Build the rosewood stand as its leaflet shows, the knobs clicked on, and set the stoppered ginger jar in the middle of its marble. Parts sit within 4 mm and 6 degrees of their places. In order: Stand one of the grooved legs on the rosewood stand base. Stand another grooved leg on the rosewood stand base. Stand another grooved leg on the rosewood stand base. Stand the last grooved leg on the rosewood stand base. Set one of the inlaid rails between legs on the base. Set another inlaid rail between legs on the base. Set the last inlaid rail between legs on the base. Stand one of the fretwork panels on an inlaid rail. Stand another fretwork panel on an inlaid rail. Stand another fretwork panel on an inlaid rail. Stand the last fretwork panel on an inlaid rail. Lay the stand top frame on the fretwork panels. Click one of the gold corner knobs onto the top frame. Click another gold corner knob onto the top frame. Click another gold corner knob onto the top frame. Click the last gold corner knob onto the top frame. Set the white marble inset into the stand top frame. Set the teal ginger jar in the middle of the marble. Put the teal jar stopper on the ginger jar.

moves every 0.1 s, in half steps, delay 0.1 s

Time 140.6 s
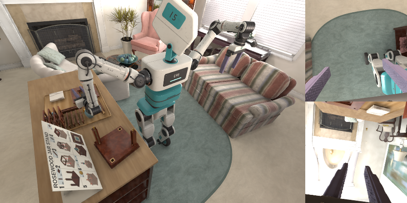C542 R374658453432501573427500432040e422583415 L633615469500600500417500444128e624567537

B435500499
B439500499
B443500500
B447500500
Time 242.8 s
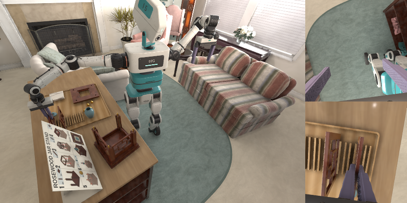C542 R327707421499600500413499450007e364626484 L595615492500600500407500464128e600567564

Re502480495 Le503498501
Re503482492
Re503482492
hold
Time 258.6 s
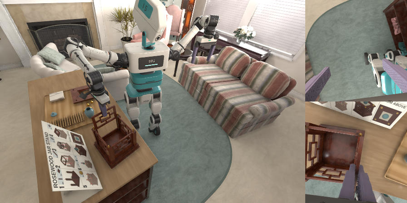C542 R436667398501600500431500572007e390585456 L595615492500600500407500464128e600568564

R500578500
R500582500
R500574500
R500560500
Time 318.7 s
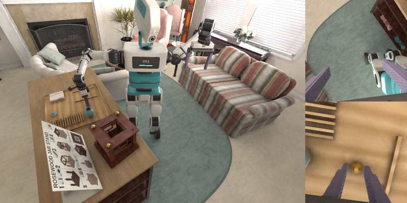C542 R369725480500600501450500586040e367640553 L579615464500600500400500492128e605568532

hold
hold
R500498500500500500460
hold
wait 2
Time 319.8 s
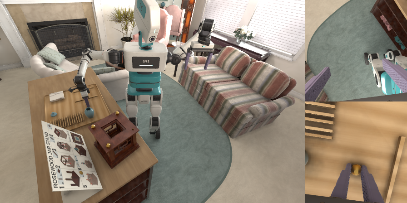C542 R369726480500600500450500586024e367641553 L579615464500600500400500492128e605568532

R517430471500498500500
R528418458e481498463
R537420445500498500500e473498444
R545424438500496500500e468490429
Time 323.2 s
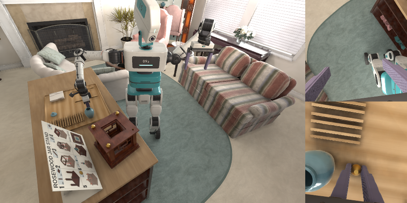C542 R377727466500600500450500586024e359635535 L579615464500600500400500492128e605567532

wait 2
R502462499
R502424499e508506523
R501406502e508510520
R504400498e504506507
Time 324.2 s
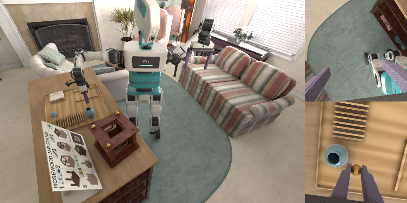C542 R381698462500600500449500586024e359635533 L579615464500600500400500492128e605567532

R577460440500494500500
R581460442499496498500
R581460442499496498500
R577460440499494498500
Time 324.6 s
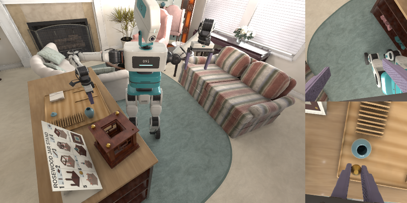C542 R395689450499600500446499584024e356627510 L579615464500600500400500492128e605567532

R576460438499494498500
R576460438499496498500
R576462438499496498500e541450409
R576462438497494499500e548452414
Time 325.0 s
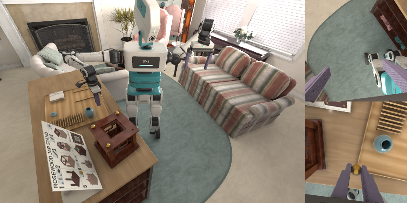C542 R413680437500600501443499582024e361618487 L579615464500600500400500492128e605567532

R575460436498494501500e554460418
R574462439500494500500e558464425
R576468438499494498500
R580476436
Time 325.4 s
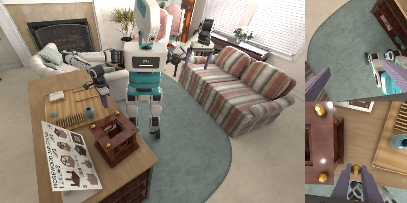C542 R432670422499600501439499579024e374608468 L579615464500600500400500492128e605568532

R581486435497496499500
R580492433497494499500
R580500433497494499500
R580506433497494499500e589496449
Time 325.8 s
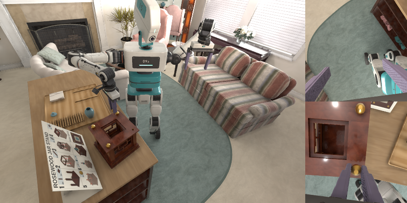C542 R448667409500600501437499578024e391604453 L579615464500600500400500492128e605567532

R580508433497494499500e594498456
R580510433497494499500e600506459
R577514435498494501500e602514467
R570518439e599516478
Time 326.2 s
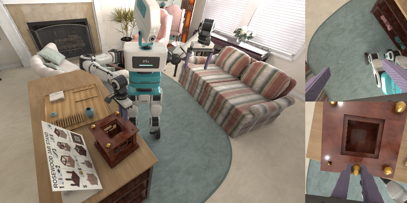C542 R466668395500600501433499575024e413604443 L579615464500600500400500492128e605568532

R550526454497496499500
R530530471
R512520485
hold
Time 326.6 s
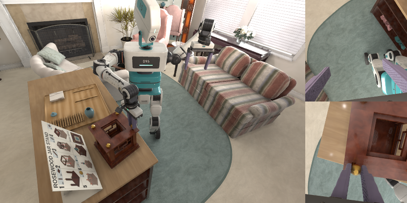C542 R480672384500600501431499572024e431609439 L579615464500600500400500492128e605568532

hold
hold
hold
hold
R499506498
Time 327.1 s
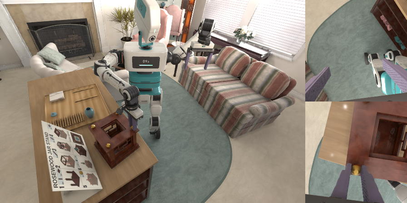C542 R481674382500600500431500572024e431609439 L579615464500600500400500492128e605568532

R498512496
R499516498
R500518500
R500518500
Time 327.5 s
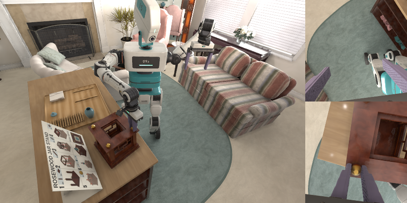C542 R481676382500600500431500572024e431610439 L579615464500600500400500492128e605568532

R500518500
R500522500
R500526500
R497526499
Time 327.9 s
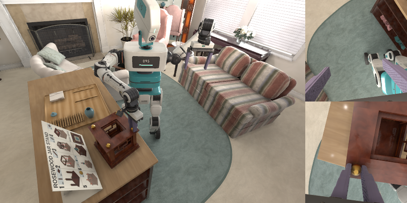C542 R481678382500600499431501572024e431611438 L579615465500600500400500492128e605567532

R497526499
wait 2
R497516499
R497508499
R497500499
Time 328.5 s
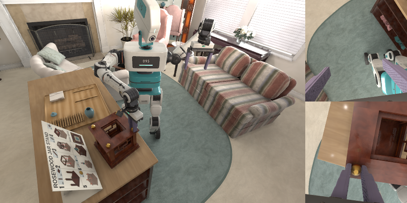C542 R481678382500600500431501572024e431611438 L579615465500600500400500492128e605568532

R498496501
R498494501
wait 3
R500498500
R500500500501500502516
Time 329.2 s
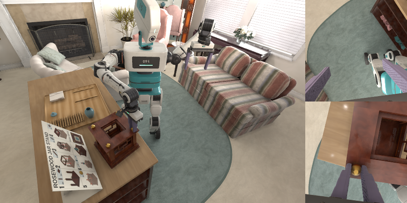C542 R481678382500600500431500572024e431611438 L579615464500600500400500492128e605568532

R499500503
R499500503
hold
R500502500
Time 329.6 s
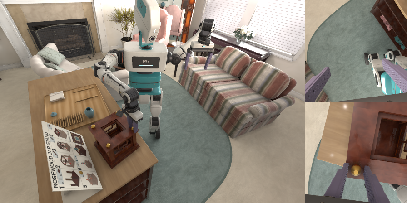C542 R481678382500600500431500572040e431611438 L579615464500600500400500492128e605568532

hold
hold
hold
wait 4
R499464503500500500540
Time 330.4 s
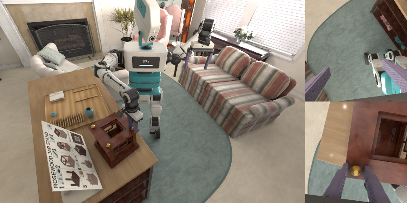C542 R481678382500600500431500572040e431611438 L579615464500600500400500492128e605568532

R494428505500498500540
R468426521500494500540e460456514
R439446539500488500540e420460519
R419470549500484500540
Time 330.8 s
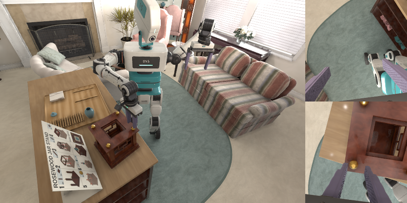C542 R478666384500600500429500571052e428605440 L579615464500600500400500492128e605567532

R412490557502482499540
R409498559502482499536
R409500559503482501500
R409502559503480501500e409502550
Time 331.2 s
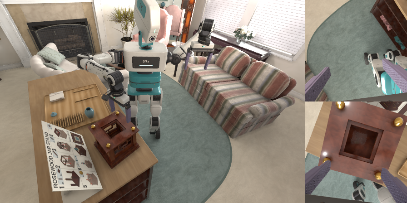C542 R459662396500600499421501561128e403603447 L579615464500600500400500492128e605568532

R409502559503480501500
R410500560503482501500
R410502560503482501500
R409508559501482502500
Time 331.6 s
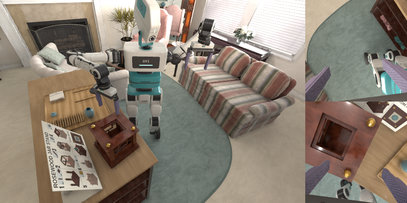C542 R439662409500600499413500549128e384604459 L579615464500600500400500492128e605568532

R408512557501482502500
R411520558503480501500
R411526558503482501500
R412530557503482501500
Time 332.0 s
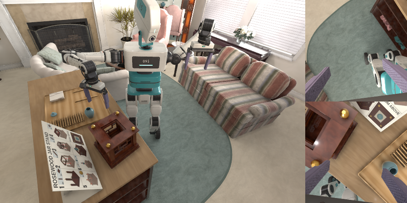C542 R421664420500600499407500538128e368611475 L579615464500600500400500492128e605568532

R412528557501482502500
R412528557501484502500
R413530554500484500500
R413530554503482501500
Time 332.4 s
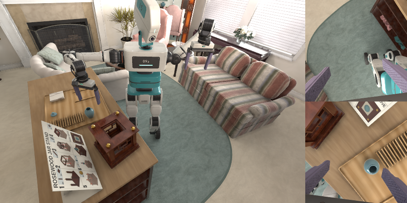C542 R399671434500600499403500523128e358620495 L579615464500600500400500492128e605568532

R414528556503482501500
R414528556501482502500e498540587
R414528556501482502500e502542582
R414528556501482502500e508536572
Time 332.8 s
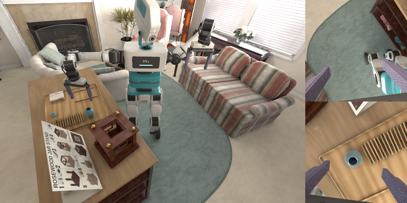C542 R380678446500600500400500509128e356629515 L579615464500600500400500492128e605568532

R413530554501484502500e511524573
R413530554500484500500e513506568
R414528556501482502500e513494561
R414528556501482502500e514494553
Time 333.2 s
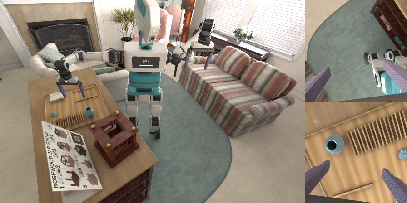C542 R360685458501600500400501496128e358634532 L579615464500600500400500492128e605568532

R413528554501482502500
R411528555499482503500
R413528554499482503500
R414528556501482502500
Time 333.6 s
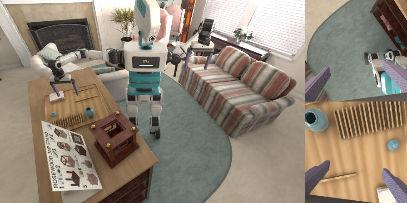C542 R343690469501600500401501483128e361633542 L579615464500600500400500492128e605568532

R414528556500482500500e507506514
R414530556500482500500e503506505
R413530554501482502500e499500498
R413528554499482503500e496500493
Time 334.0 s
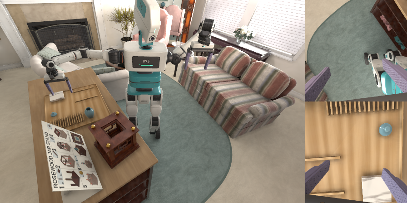C542 R322697483501600500405501468128e363634545 L579615464500600500400500492128e605567532

R415528553499484503500e495502487
R416530551501484502500
R420534546501484502500
R440540536500488504500
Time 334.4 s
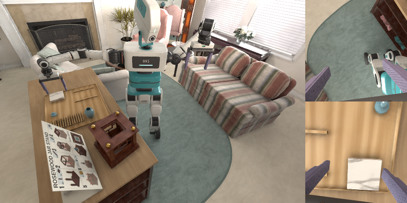C542 R302704495502600500410501456128e361634541 L579615464500600500400500492128e605567532

R460542523500492504500
R480526508
R493508499501498502500
hold
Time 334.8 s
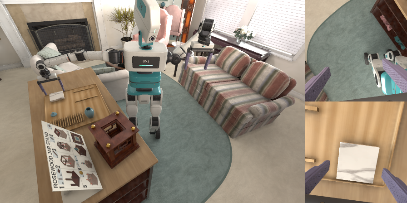C542 R293712501501600500413500450128e359635535 L579615464500600500400500492128e605567532

hold
hold
hold
R500520500
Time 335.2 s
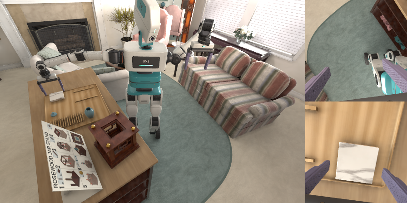C542 R293712501500600500413500450128e359635535 L579615464500600500400500492128e605567532

R499540498
R501546497
R499540498
R499524498
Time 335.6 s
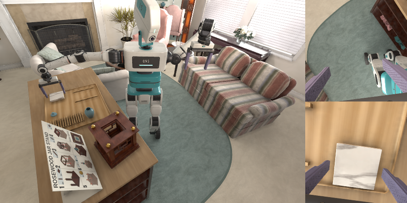C542 R293720501500600500413500450128e359637533 L579615464500600500400500492128e605567532

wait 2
R500500500500500500460
R500500500500500500460
R500500500500500500460
hold
